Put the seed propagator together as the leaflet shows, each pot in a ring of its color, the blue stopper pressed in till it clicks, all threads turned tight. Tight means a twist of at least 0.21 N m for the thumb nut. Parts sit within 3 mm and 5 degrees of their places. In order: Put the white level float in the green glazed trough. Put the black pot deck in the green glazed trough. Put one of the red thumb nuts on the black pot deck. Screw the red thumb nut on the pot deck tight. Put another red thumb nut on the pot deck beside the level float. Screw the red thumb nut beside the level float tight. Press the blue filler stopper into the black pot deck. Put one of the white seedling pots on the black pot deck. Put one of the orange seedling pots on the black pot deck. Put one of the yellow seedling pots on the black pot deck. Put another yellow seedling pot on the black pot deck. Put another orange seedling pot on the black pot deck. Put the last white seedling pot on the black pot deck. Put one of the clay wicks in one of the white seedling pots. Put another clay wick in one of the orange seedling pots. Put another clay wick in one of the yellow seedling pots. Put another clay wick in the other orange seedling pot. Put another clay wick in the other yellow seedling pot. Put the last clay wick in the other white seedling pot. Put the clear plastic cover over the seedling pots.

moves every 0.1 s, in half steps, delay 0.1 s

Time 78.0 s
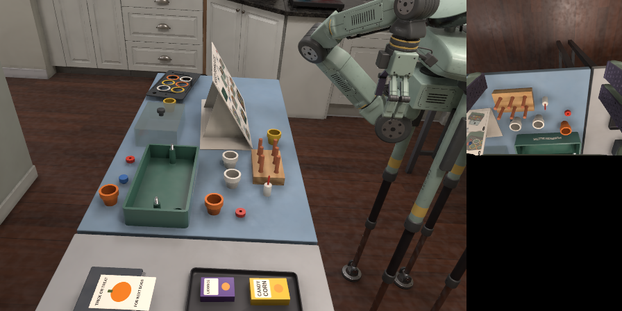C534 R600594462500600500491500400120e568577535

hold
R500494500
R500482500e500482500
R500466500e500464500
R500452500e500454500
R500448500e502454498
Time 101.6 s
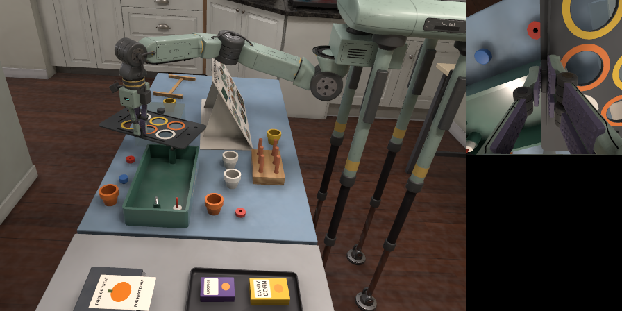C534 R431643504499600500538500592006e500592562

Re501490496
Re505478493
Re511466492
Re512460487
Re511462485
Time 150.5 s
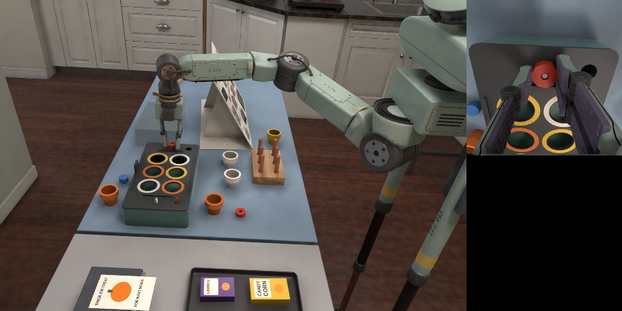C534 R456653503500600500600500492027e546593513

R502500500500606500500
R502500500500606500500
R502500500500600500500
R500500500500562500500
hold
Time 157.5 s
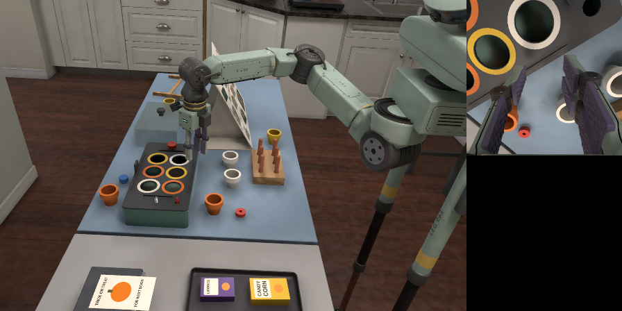C534 R479647480499600501549500587042e558589521

R570516424498406498500
R569514427500408498500
R567516427500408498500
R569516427500408498500
R569514427500408498500
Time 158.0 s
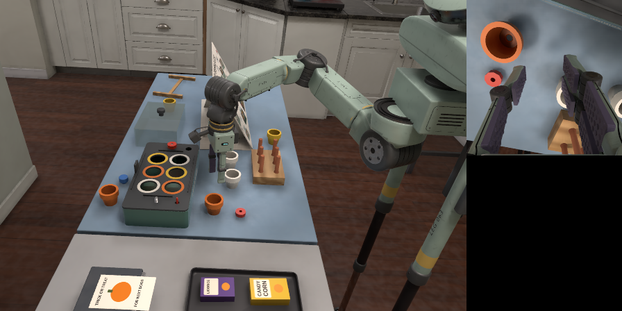C534 R497651460499600501464499593042e561593524

R565514430500412498500
R557514439500424498500e481526496
R542510455498442498500
R523504475498468498500
R508502490500490498500
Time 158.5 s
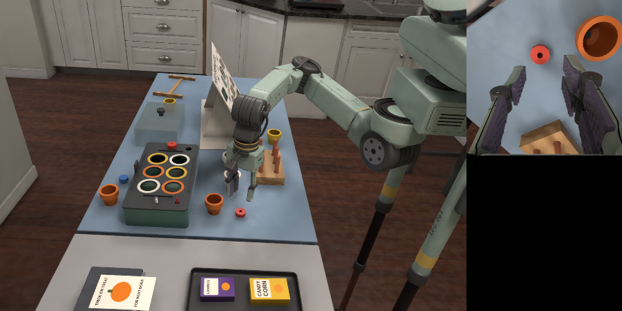C534 R512654444499600500413499550042e558599523

hold
hold
hold
R498514500500488500500
R498532498500476500500
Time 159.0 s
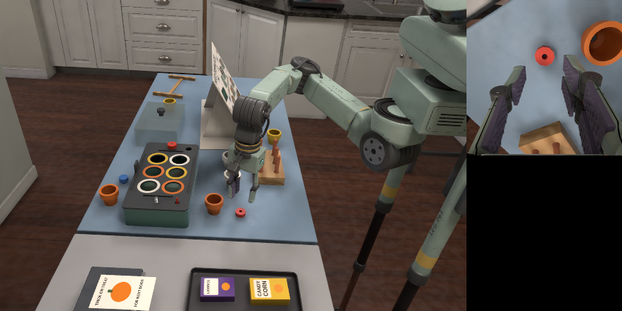C534 R513655444500600500412500548042e557599522

R499548496500472498500
R499554496500474500500
R500548498500484500500
R500534500500496500478
R500520500
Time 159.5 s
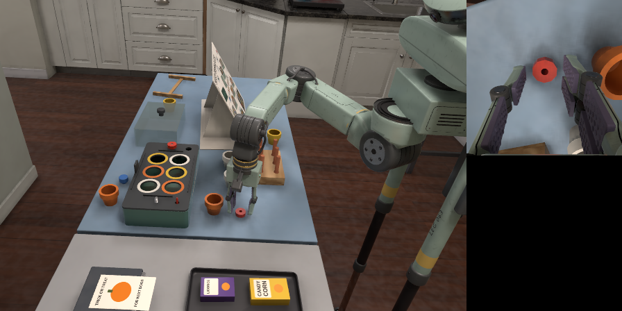C534 R512667443501600500404500529042e555606522

hold
hold
R500500500
hold
hold
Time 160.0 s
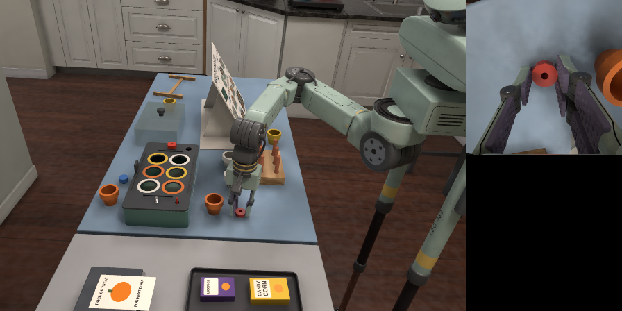C534 R512669443500600500404500529027e555607522

hold
hold
R500476500500488500500
R500450500498472500500
R498434500500448500500
